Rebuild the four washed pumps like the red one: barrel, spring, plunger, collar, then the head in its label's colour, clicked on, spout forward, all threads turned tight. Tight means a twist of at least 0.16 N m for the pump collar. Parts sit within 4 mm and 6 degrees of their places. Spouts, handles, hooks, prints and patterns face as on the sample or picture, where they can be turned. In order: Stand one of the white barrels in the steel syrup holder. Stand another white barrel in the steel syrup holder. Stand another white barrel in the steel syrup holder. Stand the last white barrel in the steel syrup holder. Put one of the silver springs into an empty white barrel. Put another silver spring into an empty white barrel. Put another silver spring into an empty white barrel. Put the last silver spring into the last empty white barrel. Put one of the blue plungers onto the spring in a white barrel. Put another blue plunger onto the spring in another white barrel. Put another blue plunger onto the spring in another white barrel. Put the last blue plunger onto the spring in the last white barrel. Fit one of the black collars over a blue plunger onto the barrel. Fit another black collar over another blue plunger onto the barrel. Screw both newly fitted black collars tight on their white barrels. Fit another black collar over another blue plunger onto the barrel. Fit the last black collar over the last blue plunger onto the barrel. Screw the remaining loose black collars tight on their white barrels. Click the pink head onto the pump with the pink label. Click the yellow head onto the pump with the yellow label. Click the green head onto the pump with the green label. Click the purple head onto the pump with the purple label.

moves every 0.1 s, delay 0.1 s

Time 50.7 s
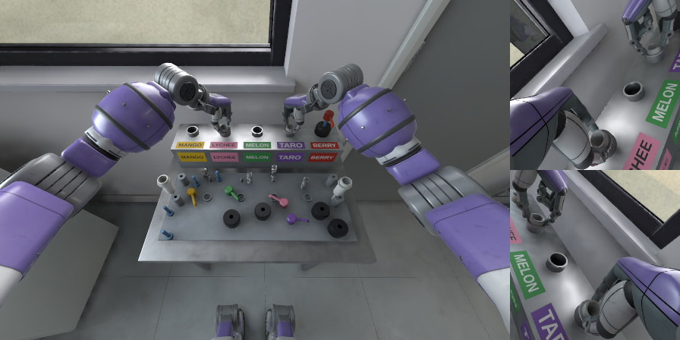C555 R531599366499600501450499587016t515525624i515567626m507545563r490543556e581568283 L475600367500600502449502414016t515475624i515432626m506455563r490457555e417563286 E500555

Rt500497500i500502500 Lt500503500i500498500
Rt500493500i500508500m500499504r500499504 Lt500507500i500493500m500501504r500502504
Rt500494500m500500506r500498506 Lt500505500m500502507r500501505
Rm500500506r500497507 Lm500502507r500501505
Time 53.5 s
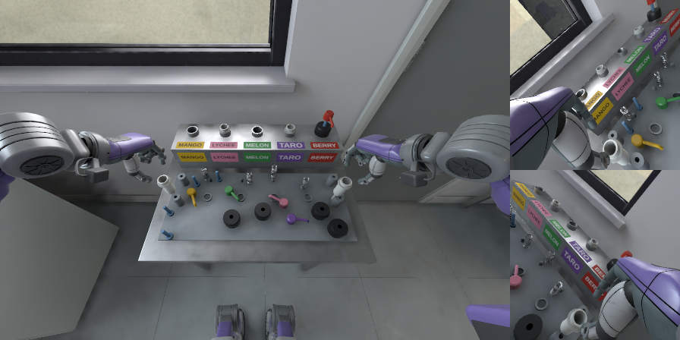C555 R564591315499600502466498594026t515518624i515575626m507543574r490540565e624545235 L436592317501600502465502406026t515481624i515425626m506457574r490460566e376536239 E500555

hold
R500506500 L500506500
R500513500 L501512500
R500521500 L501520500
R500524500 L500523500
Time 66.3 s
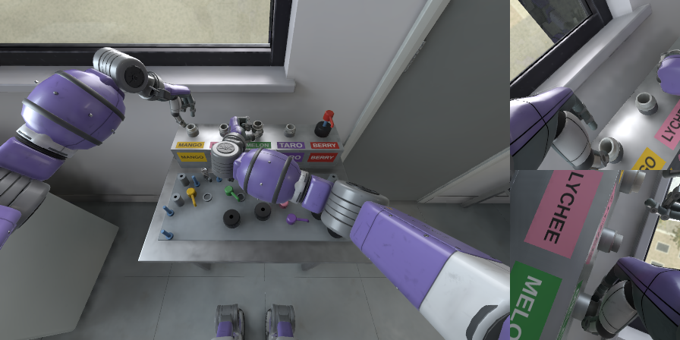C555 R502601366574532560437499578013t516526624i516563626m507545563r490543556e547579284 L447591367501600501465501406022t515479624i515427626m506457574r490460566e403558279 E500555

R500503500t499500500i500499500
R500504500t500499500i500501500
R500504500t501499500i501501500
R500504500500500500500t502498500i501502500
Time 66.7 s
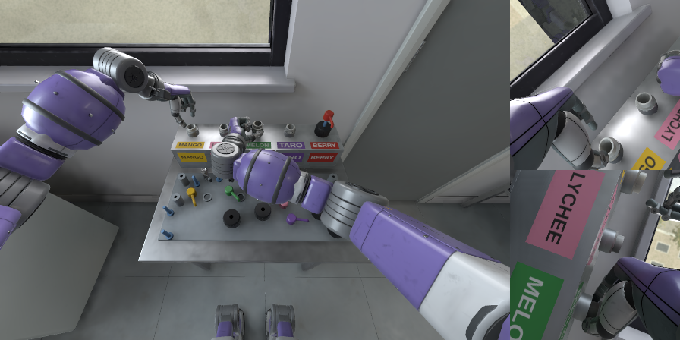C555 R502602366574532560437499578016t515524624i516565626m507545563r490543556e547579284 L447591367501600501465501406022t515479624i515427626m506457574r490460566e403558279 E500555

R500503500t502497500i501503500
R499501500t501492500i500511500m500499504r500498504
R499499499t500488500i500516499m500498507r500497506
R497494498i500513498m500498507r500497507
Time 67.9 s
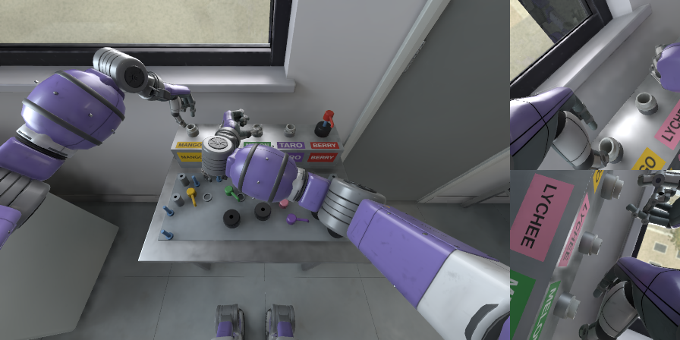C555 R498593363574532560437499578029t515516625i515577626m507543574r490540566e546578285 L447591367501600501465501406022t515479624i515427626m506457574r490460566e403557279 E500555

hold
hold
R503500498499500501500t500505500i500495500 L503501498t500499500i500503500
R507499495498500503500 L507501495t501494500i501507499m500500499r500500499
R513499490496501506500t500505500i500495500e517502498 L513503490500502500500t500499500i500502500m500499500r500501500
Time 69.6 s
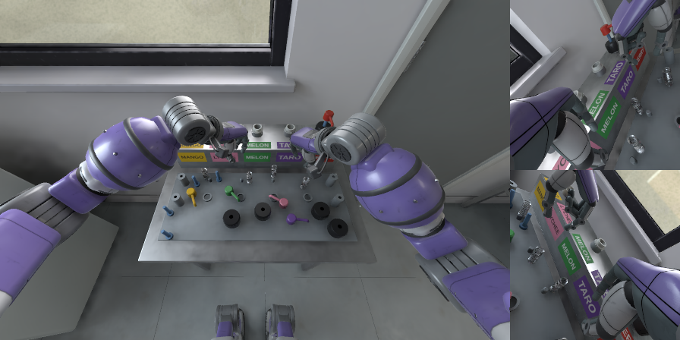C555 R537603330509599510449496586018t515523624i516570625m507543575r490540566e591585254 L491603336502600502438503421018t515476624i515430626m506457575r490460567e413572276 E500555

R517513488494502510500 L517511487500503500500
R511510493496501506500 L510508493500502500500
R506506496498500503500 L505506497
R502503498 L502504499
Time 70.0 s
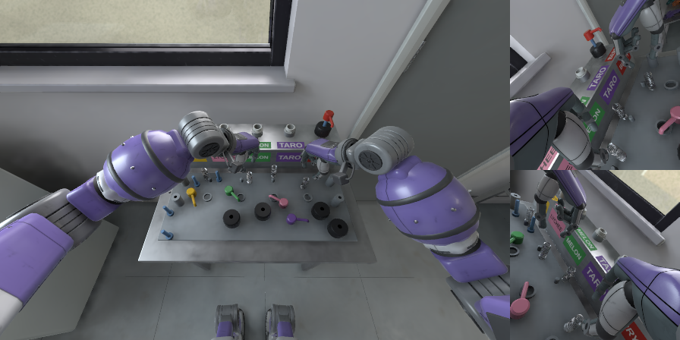C555 R542607326499600503450496587018t515523624i516570625m507543575r490540566e596584247 L496607332502600502436503424018t515476624i515430626m506457575r490460567e415574276 E500555

hold
hold
hold
R500506501 L499505500
R500513501 L499512499501500500500
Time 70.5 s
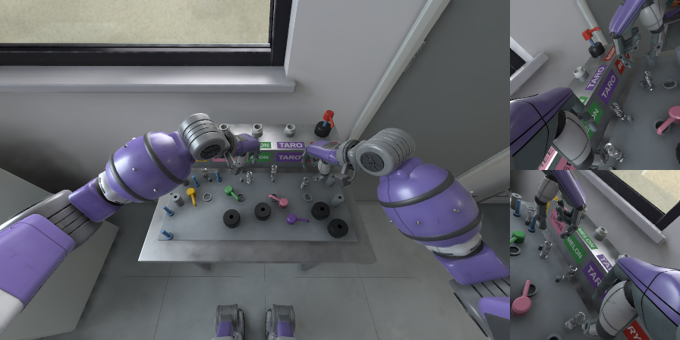C555 R542608326499600503450496587018t515523624i516570625m507543575r490540566e596584246 L496608332502600502436503424018t515476624i515430626m506457575r490460567e415575275 E500555

R500520501499501501500 L499520499e498504494
R500522500 L500523500
R499520500500500500500 L500520500
R500515500 L500514500
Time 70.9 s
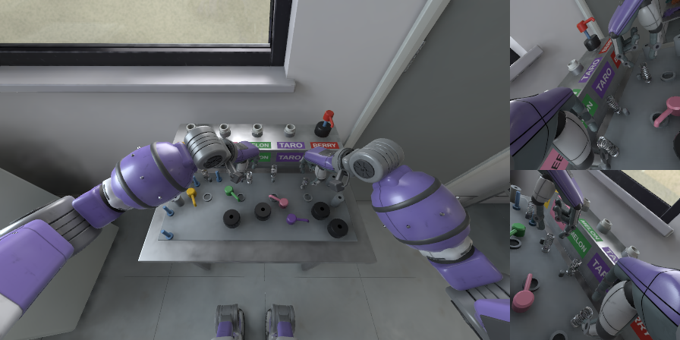C555 R542616326498600503451497587018t515523624i516570625m507543575r490540566e595586243 L496616332502600503436504424018t515476624i515430626m506457575r490460567e415577273 E500555

R500508500 L500507500
hold
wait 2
Rt500505500i500495500 Lt500495500i500506500
hold
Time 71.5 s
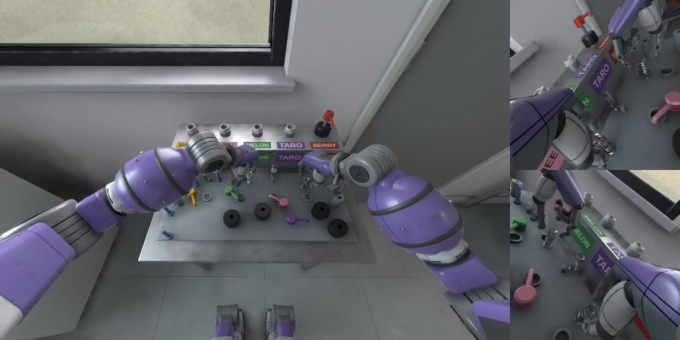C555 R542618326498600503451497587018t515523624i516570625m507543575r490540566e595586243 L496618332502600503436504424018t515476624i515430626m506457575r490460567e415577272 E500555

Ri500495500 Li500506500
Rt500503500i500495500 Lt499496500i500506500
Rt500503500i500495500 Li500506500
Rt500503500i500495500 Lt500497500i501507500
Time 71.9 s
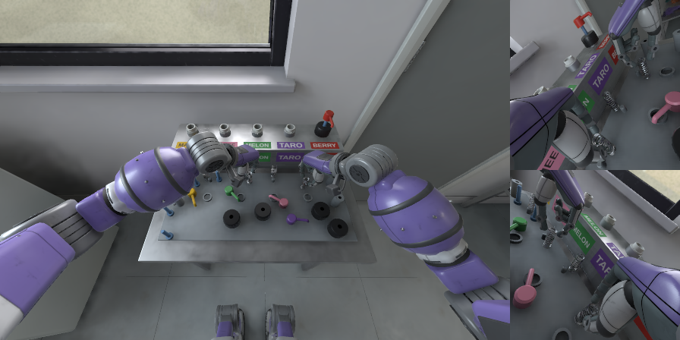C555 R542618326498600503451497587009t515529624i516563626m507543575r490540566e595586243 L496618332502600503436504424008t515471624i515438626m506457575r490460567e415577272 E500555

Rt499504500i500494500 Lt501499500i501504499
Rt500501500i500497499 Lt501493498i501507497m500500498r500500498
Rt501506498i501493497m500500498r500500499 Lt501487496i501511495m500500497r500500497
Rt502512497i502489496m500500497r500500497 Lt501486496i502512496m500500497r500500497
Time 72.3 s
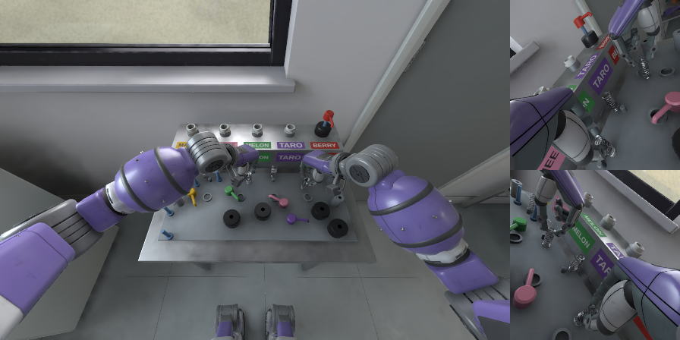C555 R542618326498600503451497587007t515530624i516560625m507543574r490540566e595586243 L496618332502600503436504424006t515470624i516441625m506456573r490460565e415577272 E500555

R500498500t502513496i502489496m500500497 L500498500m500500497r500500497
R500494500t501513496i502489496m500500497r500500497 L500494500m500500497r500500497
R500488502t501513496i502488496m500500497r500500497 L499488501m500500497r500500497
R499481504m500500497 L499480502m500500497r500500497
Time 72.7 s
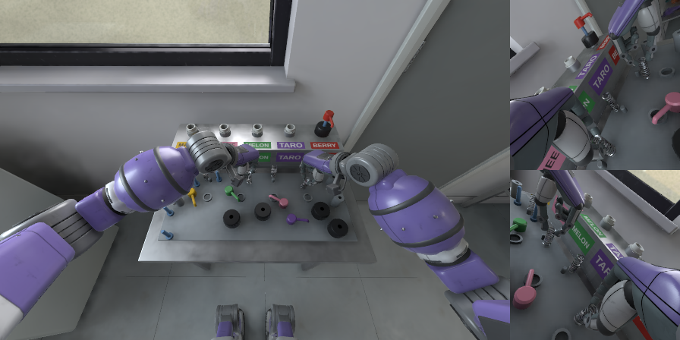C555 R542616326498600503451497587005t515531624i516559625m507544570r490540562e595586244 L496616332502600503436504424006t515469624i516441626m506456569r490460561e415577273 E500555

R497473510m500500497r500500497 L497472505500498500500t501489497i501510496m500500497r500499497
R495467517 L494463510500497500500t501493498i500506498m500500497r500499497
R493464524m500500497r500501497 L489460517499496500500t501495499i500505499m500500497
R492462530 L486457524500496500500r500499500
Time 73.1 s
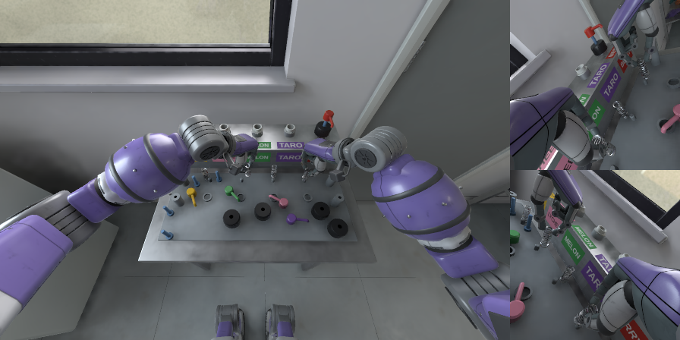C555 R541606331498600503451497587005t515531624i516560625m507544567r490540559e593583254 L494604335502600503438504422006t515470624i516440625m507456566r490459558e414572278 E500555

R490462534m500500497 L483460528500496500500i501506498m500499500
R489462537m500500497r500501499 L480461532500495500500t501494499m500500501
R489464538 L478464535500495500500
R489466538m500501499r500501499 L478467537500495500500t501493498i501506498
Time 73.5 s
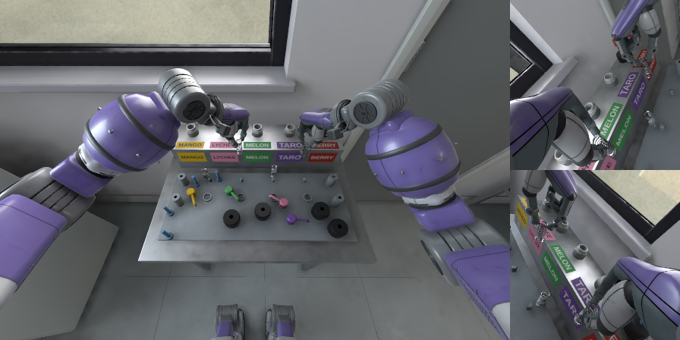C555 R536588348498600502451497587005t515531624i516560625m507544563r490542557e586577272 L486586348502600503444504417007t515470624i516441625m507456566r490458558e414563284 E500555

R490469537 L479472535500495500500m500500499
R490472535 L480475534500496500500t501491498i501508498e502479513
R492478528 L483482528500497500500t500490497i501509497m500499498r500499499
R494483522 L486486522r500499498
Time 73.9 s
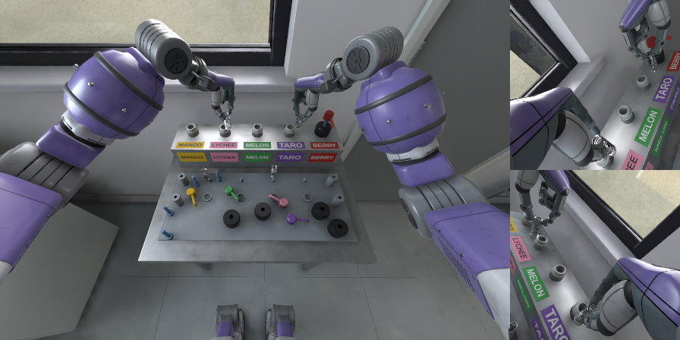C555 R533578360498600502451497587006t515531624i516560625m507545563r490542556e578568285 L478577361502600503448503415006t516469624i516440626m507456565r490458558e416555290 E500555

R496489516 L490492515501499500500t501489497i502511496
R497495510 L494495510i502511497m500500499
R498498505 L497498505t501491498i501509498
L499499502t501495499i501505499
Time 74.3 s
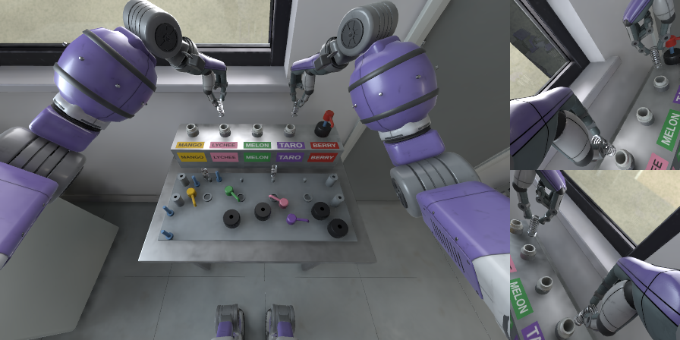C555 R531574366498600502451497587006t515531624i516560625m507545563r490542556e575564289 L475574366502600503449504414006t515469624i516441626m507455563r490457556e416553291 E500555

Lm500501501r500501501
Li501506498m500501502r500501502
hold
R500503500 L501503500
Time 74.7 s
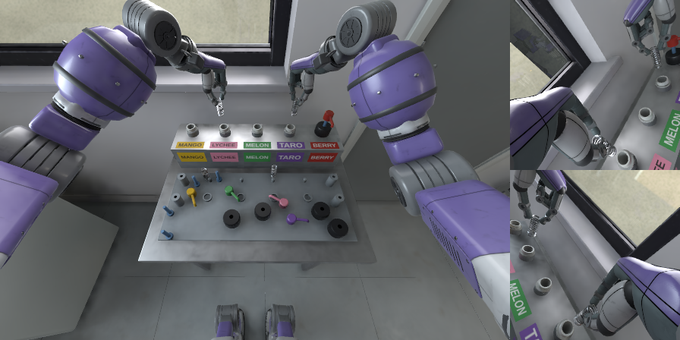C555 R531574366498600503451497587006t515531624i516560625m507545563r490542556e575564289 L475573367502600504449504414006t515470624i516440626m507456565r490458557e416553291 E500555

R499509500t503512496r500501500 L501509500
R499516500 L502517500
R500523500 L501524500
R500523500 L500525499
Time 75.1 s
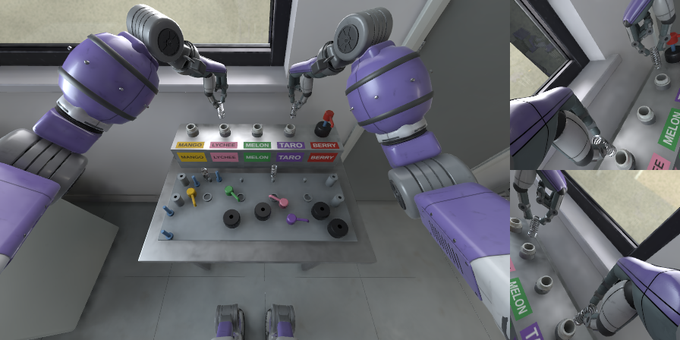C555 R531579366498600503451497587006t517531624i516560625m507545563r490543556e576567287 L475580367502600503449504414006t515470624i516440626m507456565r490458558e417556290 E500555

R500518500 L500519500
R500511500 L500512500
R500510500 L500510500
R500514500 L500510500
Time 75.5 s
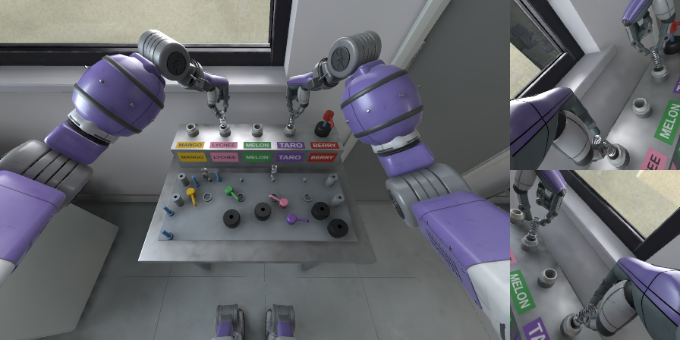C555 R531585366498600503451497587006t517531624i516560625m507545563r490543556e576570285 L475585367502600504449504414006t515470624i516440626m507456565r490458558e417559288 E500555

R500521500t500512497 L500509500
R500523500 L500513500
R500519500 L500519500
R500513500 L500520500
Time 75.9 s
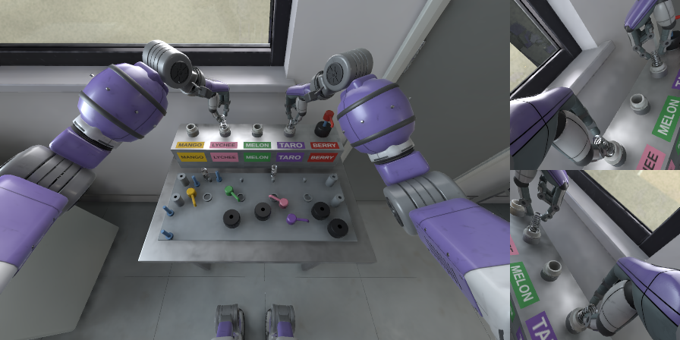C555 R531593366498600503451497587006t516531624i516560625m507545563r490543556e575573283 L475590367502600504449504414006t515470624i516440626m507456565r490458558e417561287 E500555

R500509500 L500516500
R500505500 L500510500
hold
hold
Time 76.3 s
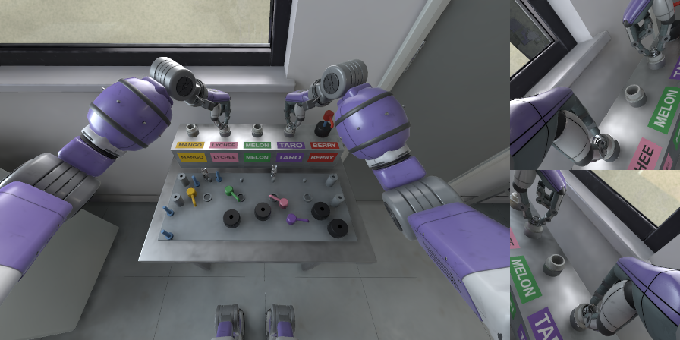C555 R531596366498600503451497587006t516531624i516560625m507545563r490543556e575574282 L475596367502600504449504414006t515470624i516440626m507456565r490458558e417563286 E500555

hold
Rt501506498i501494498 Lt500497499i500503499
Rt499500500i500499500 Lt501500500i500501500
Rt500499500i500501500 Lt500501500i500499500
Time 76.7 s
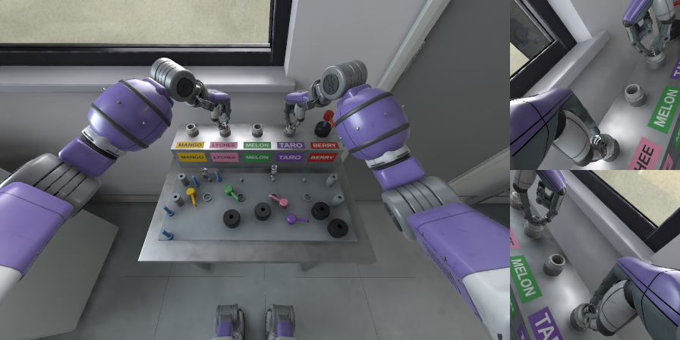C555 R531596366498600503451497587007t515530624i516560625m507545563r490543556e575574282 L475596367502600504449504414007t515471624i516440626m507456565r490458558e417563286 E500555

Rt500499500i500502500 Lt500502500i500498500
Rt501498500i500502500 Lt500502500i500498500
Rt501497500i500503500 Lt500503500i500497500
Rt500494500i499508500m500500502r500498504 Lt500507500i500491500m500500502r500501503
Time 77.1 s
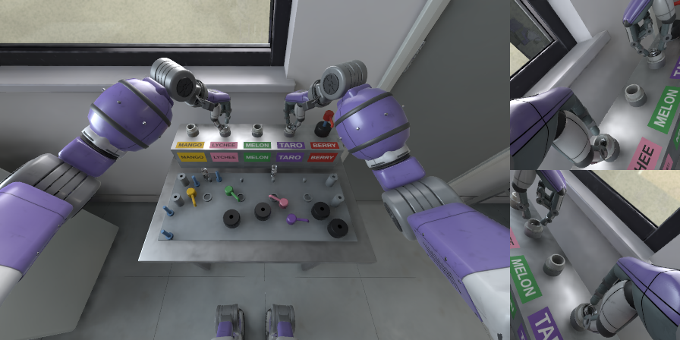C555 R531596366498600503451497587011t516528624i516563625m507545563r490543556e575574282 L475596367502600504449504414011t515473624i516437626m507456565r490458558e417563286 E500555

Rt499496500m500499507r500499505 Lt500504500m500499504r500501505
Rm500498508r500499505 Li499495500m500500504r500501505
Rm499499507r500499505 Lm499500506r500501504
R500498500t500499500m499500502r500499505 L500499500r500501503
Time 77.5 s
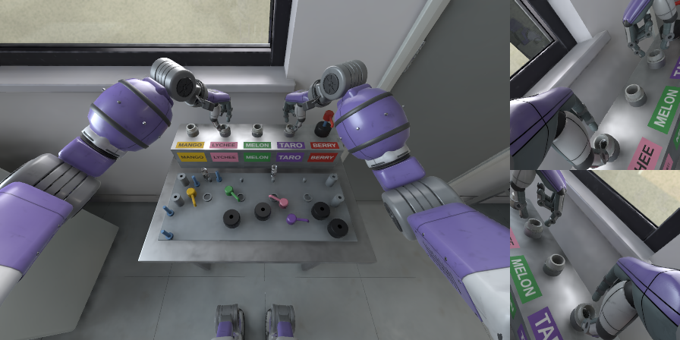C555 R531596366498600503451497587017t515524624i515570625m507543571r490541562e575574282 L475596367502600504449504414019t515477624i515430626m506456570r490460564e417563286 E500555

R500494500500501500500m500500502r500499504 L500496499m500501503r500500502
R498491497500505500500m500501502 L499494498500499501500m500500502
R496490491500512500500 L497493495
R492492485500520500500 L495494490500499500500
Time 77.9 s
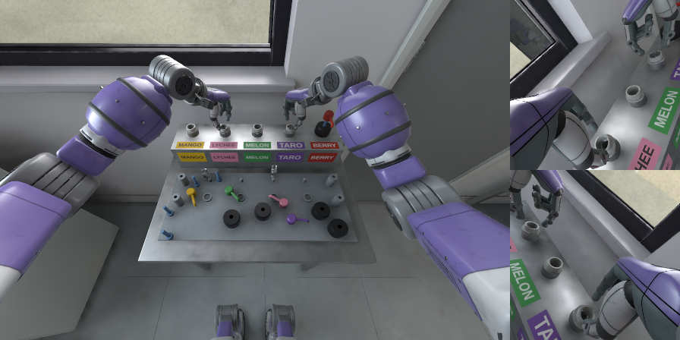C555 R530593365498600503458497591018t515523624i515570626m506543573r490540566e575574282 L475594366501600504450504414019t515477624i515430626m506456574r490460566e416562286 E500555

R490495480500526500500m500500501 L492496486500498500500
R488499478500531500500 L490499482500497500500
R489502478500534500500 L487503477500497500500
R488504478499536500500 L485507473499496500500e477503479
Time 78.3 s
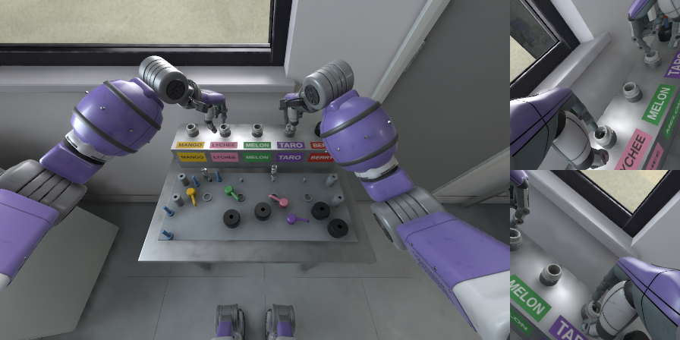C555 R525593355499600504505496600018t515523624i515570626m506543574r490540566e569580279 L470594357501600504453504412019t515477624i515430626m506456574r490460566e410564281 E500555

R489506478499536500500 L484510471499495500500e476502477
R489508479499537500500e475504502 L484512471499495500500
R490510480500537499500 L485514471499495500500
R490510483500536499500e453512492 L486514474500495500500
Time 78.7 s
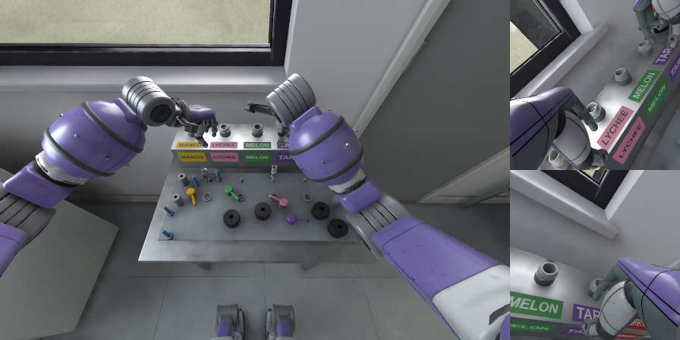C555 R522595348501600504548496587018t515523624i515570626m506543574r490540566e558583279 L464598347501600504459504409019t515477624i515430626m506456574r490460566e401565271 E500555

R490513482500534499500e427521475 L488514476500496500500
R491516483499532499500e423516469 L489512481500497500500
R493519484498530499500e437505474 L491512485499498500500
R494520487499527499500e454499482 L494512489
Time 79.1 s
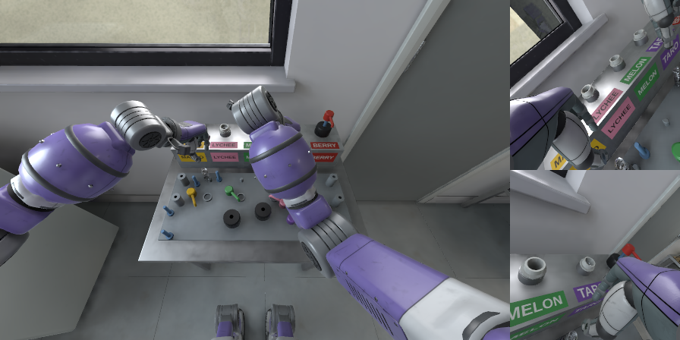C555 R518602341502600502585497552018t515523624i515570626m506543574r490540566e531589269 L459604338501600503464503407019t515477624i515430626m506456574r490460566e396565263 E500555

R496518491499521499500e471497489 L496510492500499500500
R497515495500515499500e482497495 L497508494500499500500
R499510498500510499500 L498506496
R499507499500505500500 L499504498
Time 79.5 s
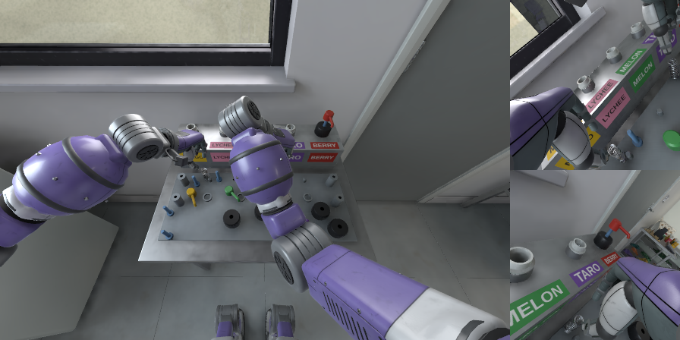C555 R517607339503600502594496534018t515523624i515570626m506543574r490540566e522588266 L458607335501600503465503406019t515477624i515430626m506456574r490460566e394566260 E500555

R500502500500502500500
hold
R500500500
hold
R500502500 L500502500
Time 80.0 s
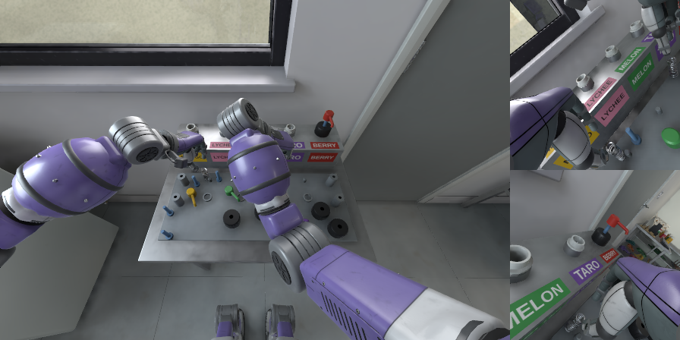C555 R517607339503600502594496533018t515523624i515570626m506543574r490540566e522588266 L458607335501600503465503406019t515477624i515430626m506456574r490460566e394566260 E500555

R501507499 L501507499500499500500
R501515498499499500500e508504498 L502515499
R501522499e513506499 L502522499
R501523500e514505500 L500523500
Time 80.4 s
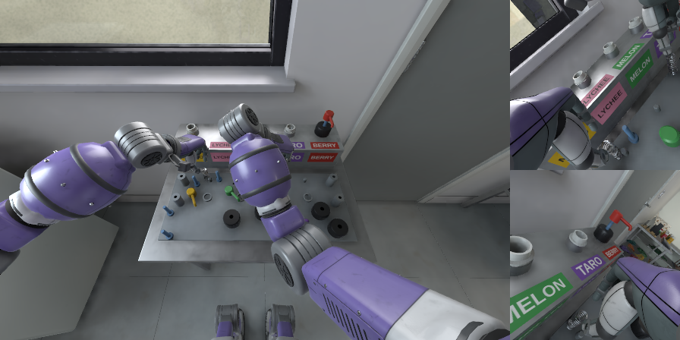C555 R517613338504600501594496534018t515523624i515570625m506543574r490540566e524589265 L459613335501600503466503406019t515477624i515430626m506456574r490460566e395568259 E500555

R500519500e510504500 L500519500
R500512500e507502500 L500512500
R500506500e503501500
Re501500500 L500501500
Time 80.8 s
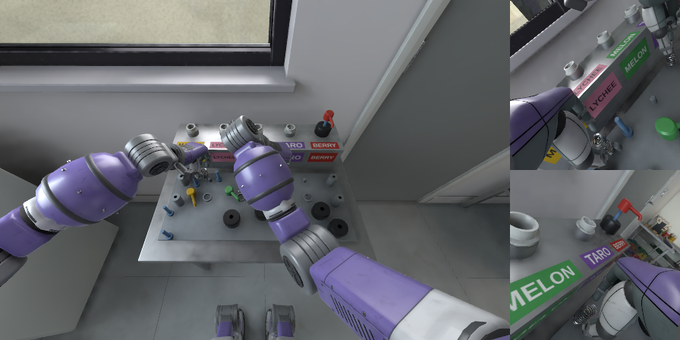C555 R517618338503600501594496534018t515523624i515570625m506543574r490540566e527590265 L459618335501600503466503406019t515477624i515430626m506456574r490460566e396570258 E500555

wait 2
Rt500504500i500495500 Lt500496500i500507499
Lt500495500
Rt500504500i500494500 Lt500495500i500506500
Rt500504500i500494500 Lt499496500i500504500
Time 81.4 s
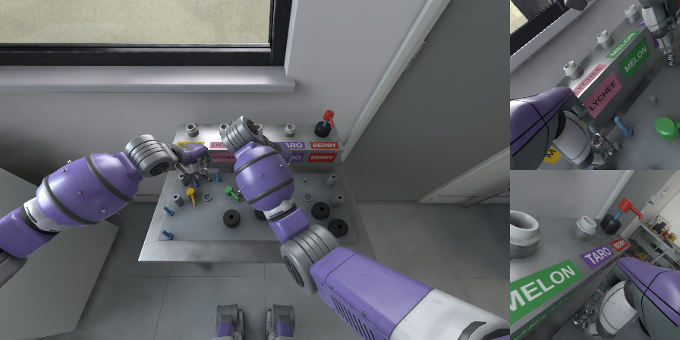C555 R518618338503600501594497534012t515527624i515566626m506543574r490540566e527590265 L459618335501600503466503406011t515473624i515436625m506456574r490460566e396570258 E500555

Ri500494500 Lt500496500i501505500
Rt500504500i501494500 Lt500496500i501506500
Rt500504500i501494500 Lt501500500i500501500
Rt500503499i501496498 Lt500495498i500504498
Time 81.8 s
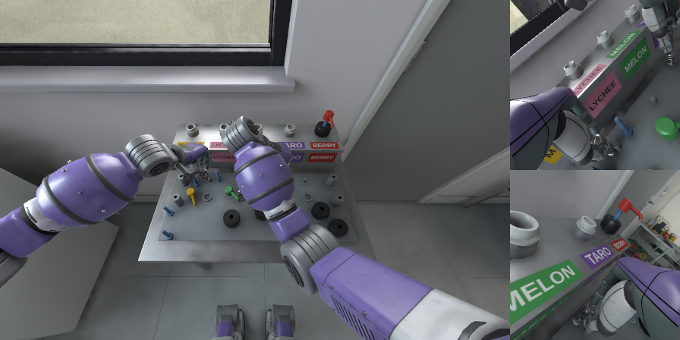C555 R518618338503600501594497534007t515529624i516560626m506543574r490540566e527590265 L459618335501600503466503406007t515470625i516439626m506456574r490460566e396570258 E500555

Rt501508498i501491497m500500497r500500498 Lt501490497i501509497m500500497r500500497
Rt501513496i502488495r500500497 Lt501487496i502512496
R500499500m500500497r500500497 L500499500m500500497r500500497
R500495500t501514496i502488496m500500497r500500497e503499503 L500495500t501488497m500500497r500500497
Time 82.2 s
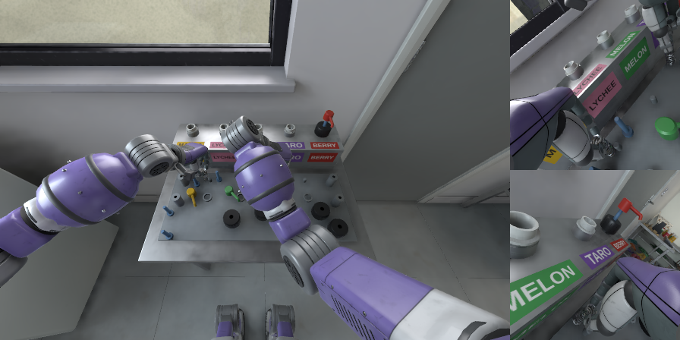C555 R517618338503600501594497534006t515530624i516559625m506544572r490540563e527590265 L459618335501600503466503406006t515469624i516440625m506456571r490460563e396570258 E500555

R500489500m500500497r500500497 L500489501m500500497
R500482500500498500500t502513496m500500497r500500497e498498502 L500482501m500500497r500500497
R499474501500495500500e490497500 L499475503
R498465503500492500500i502487496m500500497r500501497e485494500 L497466506i502512496m500500497r500499497
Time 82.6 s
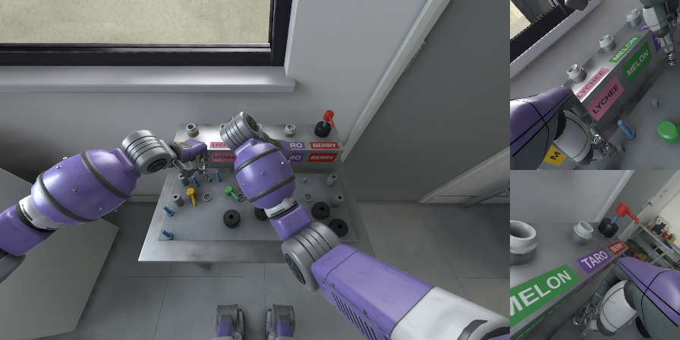C555 R517613338503600501593497536005t515531624i516559625m506544568r490540560e526589266 L458613335501600503466503406006t515469624i516440625m506456568r490460560e395568259 E500555

R497459507500490500500e484491505 L496461510
R494454511500488500500t502512497m500500497r500501498e485487511 L494456516
R492455515500486500500e487483516 L492457521m500500497r500499499
R489455521500485500500m500501497r500501498 L490457526
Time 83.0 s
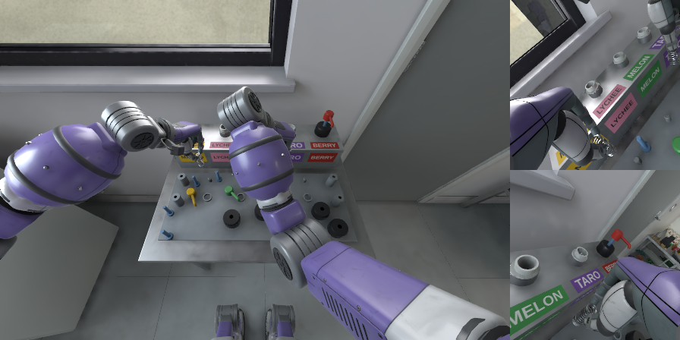C555 R515593342503600501585497552006t515531624i516559626m507544565r490542557e520584270 L456594342501600503466503406006t515469624i516441625m506456565r490458557e394561266 E500555

R487460526500485500500 L489461529
R484463531500485500500e505473533 L488464533
R482469533501486500500e512471536 L488468535
R484478533501489500500e514471532 L488475533
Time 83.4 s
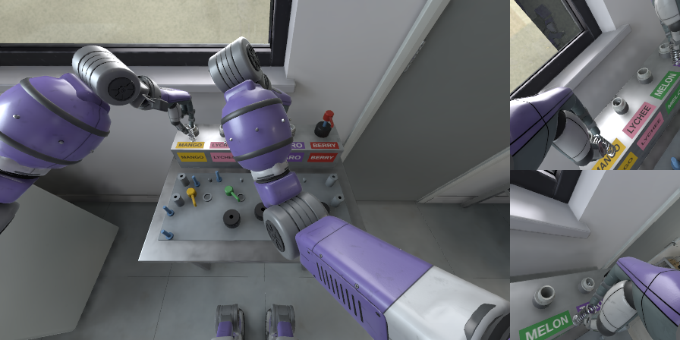C555 R510579353503600502574497567006t515530624i516559626m507545563r490542556e521573283 L452581353501600503466503406006t515469624i516441625m506456563r490458557e398556275 E500555

R485485530500491501500e510472525 L489482530
R487492524500494501500e508477519 L491489524
R490497518501496501500t503513496r500501500e507483514 L493494519
R494500512501498500500e505490508 L495498512
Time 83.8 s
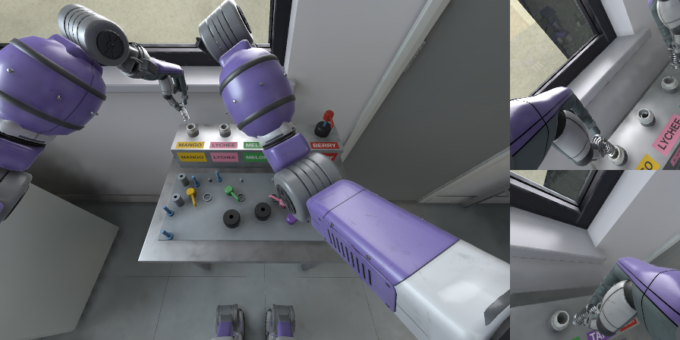C555 R504574364503600502566497575006t515530624i516559626m507545563r490542556e525563291 L448574364501600503465503406006t515469624i516441625m506456563r490458557e402552281 E500555

R497500507e503494505 L497499506
L499500502
hold
hold
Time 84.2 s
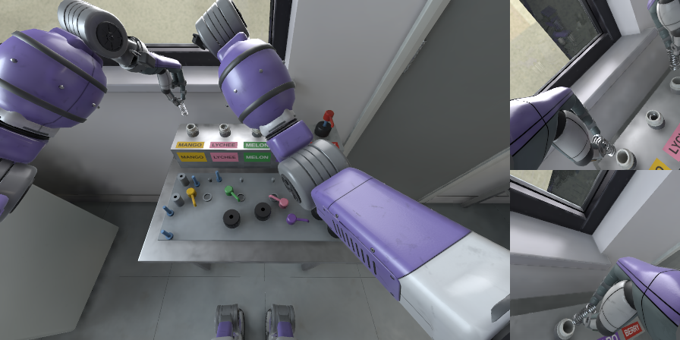C555 R503574366503600503565496576006t516531624i516559626m507545563r490543556e525561292 L447573367501600503466503406006t515469624i516441625m506456563r490458557e403552282 E500555

hold
R501506500e505501501 L501506500
R502512500499500500500e510502501 L502513500501500500500
R502521500e512505501 L502521500
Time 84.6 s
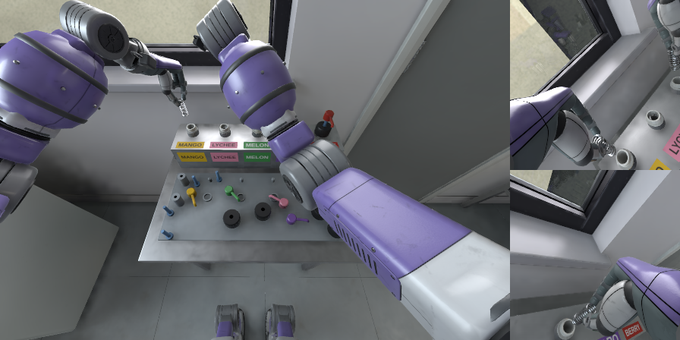C555 R503576367503600502565496576006t516531624i516559626m507545563r490543556e527562293 L447576367501600504466504406006t515469624i516441625m506456563r490458557e403553282 E500555

R501524500499499500500e512507500 L500524500
R500522500e510506500 L500521500
R500514500e507503500 L500514500
R500510500e505502500 L500511500
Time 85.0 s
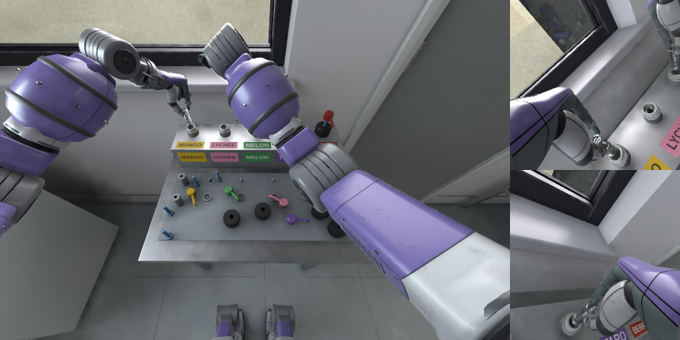C555 R503584367503600502564497577006t516531624i516559626m507545563r490543556e531564293 L447584367501600504466504406006t515469624i516441625m506456563r490458557e403556280 E500555

R501510500e505502501 L500512500t502488497i501511496m500499499r500499499
R500517500e507504500 L500517500
R500523500e508505499 L500522500
R500521500e507504499 L500522500
